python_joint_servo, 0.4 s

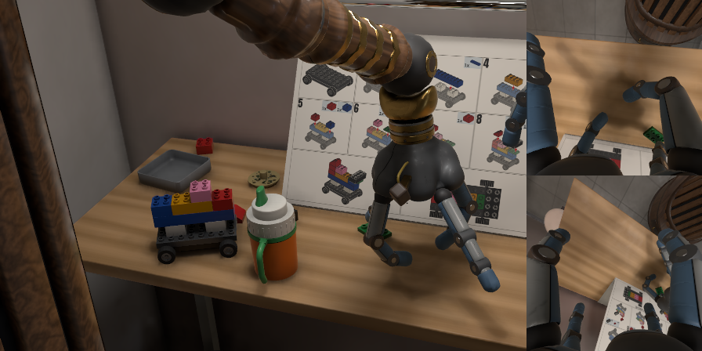R joints 70 37 -90 97 38 -95 -65, 603 -335 220, 0 0 -100, 0 100 0, 195, tips 0 -110 179, 109 0 179, 0 109 179, -109 0 179. L joints -75 48 105 60 -47 -64 -31, 535 -135 39, -7 -14 -99, -90 44 0, 44, tips 0 33 165, 144 0 159, 0 -30 162, -142 0 161. Torso joints 628. Base. Camera -314 -594 716, 66 58 -48, 62 -78 -10
right.servo_j([1.221, 0.654, -1.577, 1.692, 0.657, -1.661, -1.142])
right.gripper.move(0.195)
right.move_thumb(0.000, -0.110, 0.179)
right.move_index(0.109, 0.000, 0.179)
right.move_middle(0.000, 0.109, 0.179)
right.move_ring(-0.109, 0.000, 0.179)
left.servo_j([-1.304, 0.835, 1.830, 1.046, -0.819, -1.117, -0.536])
left.gripper.move(0.044)
left.move_thumb(0.000, 0.033, 0.165)
left.move_index(0.144, 0.000, 0.159)
left.move_middle(0.000, -0.030, 0.162)
left.move_ring(-0.142, 0.000, 0.161)
torso.move(0.628)
base.move(0.000, 0.000, 0.000)

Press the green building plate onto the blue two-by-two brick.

right.servo_j([1.220, 0.654, -1.576, 1.691, 0.657, -1.661, -1.142])
left.servo_j([-1.300, 0.833, 1.830, 1.040, -0.816, -1.113, -0.535])
left.gripper.move(0.045)
left.move_thumb(0.000, 0.032, 0.162)
left.move_index(0.147, 0.000, 0.157)
left.move_middle(0.000, -0.033, 0.163)
left.move_ring(-0.146, 0.000, 0.158)
